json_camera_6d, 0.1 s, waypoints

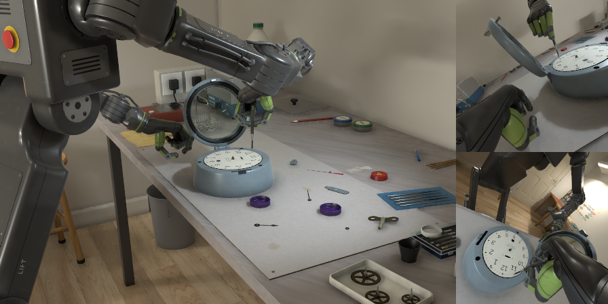R 58 -63 1465, -7 92 39, -100 -6 -4, 0, tips 18 36 106, 19 53 108, 7 45 63, -10 43 56, -22 42 51. L -129 13 1586, 40 89 22, -86 45 -23, 3, tips 17 -34 107, 18 -60 107, 6 -43 74, -10 -40 66, -21 -39 59. Base. Camera 554, -4 -94 -33
{"right": {"position": [0.058, -0.063, 1.465], "rotation": [0.012, 0.392, -0.920, -0.998, -0.057, -0.037], "gripper": 0.000, "thumb": [0.018, 0.036, 0.106], "index": [0.019, 0.053, 0.108], "middle": [0.007, 0.045, 0.063], "ring": [-0.010, 0.043, 0.056], "little": [-0.022, 0.042, 0.051]}, "left": {"position": [-0.129, 0.013, 1.586], "rotation": [0.305, 0.098, -0.947, -0.864, 0.447, -0.232], "gripper": 0.003, "thumb": [0.017, -0.034, 0.107], "index": [0.018, -0.060, 0.107], "middle": [0.006, -0.043, 0.074], "ring": [-0.010, -0.040, 0.066], "little": [-0.021, -0.039, 0.059]}, "base": [0.000, 0.000, 0.000]}

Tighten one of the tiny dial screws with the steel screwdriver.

{"right": {"position": [0.056, -0.063, 1.465], "rotation": [0.377, 0.347, -0.859, -0.923, 0.060, -0.380], "gripper": 0.000, "thumb": [0.019, 0.048, 0.100], "index": [0.022, 0.040, 0.099], "middle": [0.007, 0.045, 0.063], "ring": [-0.010, 0.043, 0.056], "little": [-0.022, 0.042, 0.051]}, "left": {"position": [-0.130, 0.013, 1.587], "rotation": [0.319, 0.101, -0.942, -0.861, 0.447, -0.243], "gripper": 0.003, "thumb": [0.017, -0.034, 0.107], "index": [0.018, -0.060, 0.107], "middle": [0.006, -0.043, 0.074], "ring": [-0.010, -0.040, 0.065], "little": [-0.021, -0.039, 0.059]}, "base": [0.000, 0.000, 0.000]}
